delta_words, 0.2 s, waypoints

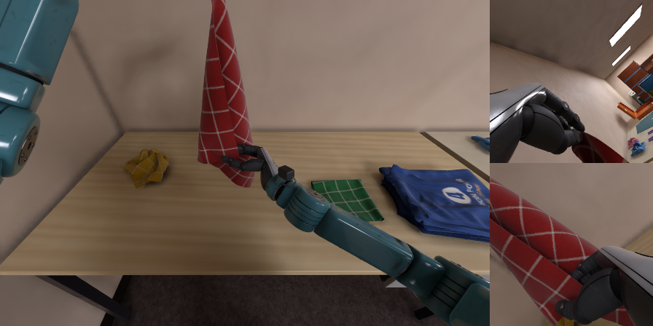R -40 289 374, -97 0 26, 26 0 97, 17, tips 15 31 124, 21 63 126, 4 64 125. L -51 -34 435, 80 57 17, -56 82 -12, 0, tips 14 -43 123, 23 -50 124, 4 -51 124. Base. Head 0 40. Camera 1343, 0 64 77, 100 0 0

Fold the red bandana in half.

R right 0 close 9t501509498i500494498m500497499 L right 0 open 1t504478489i496513493m501506496 B500500500
